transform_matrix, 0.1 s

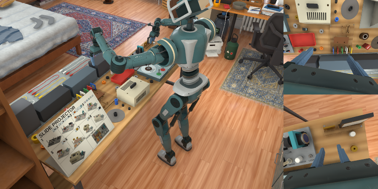R 597 -245 89, 26 7 -96, 26 -97 0, 40. L 391 467 301, 0 0 -100, 1 100 0, 110. Base. Camera -797 1195 1201, 55 -51 -67, -69 -73 -1
right matrix: 0.930 0.262 0.257 0.597 0.253 -0.965 0.068 -0.245 0.265 0.002 -0.964 0.089; gripper: 0.040
left matrix: -1.000 0.010 -0.002 0.391 0.010 1.000 0.001 0.467 0.002 0.001 -1.000 0.301; gripper: 0.110
base: 0.000 0.000 0.000

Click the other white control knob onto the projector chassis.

right matrix: 0.917 0.262 0.302 0.623 0.249 -0.965 0.080 -0.293 0.313 0.002 -0.950 0.081
left matrix: -1.000 0.010 -0.002 0.391 0.010 1.000 0.001 0.467 0.002 0.001 -1.000 0.300
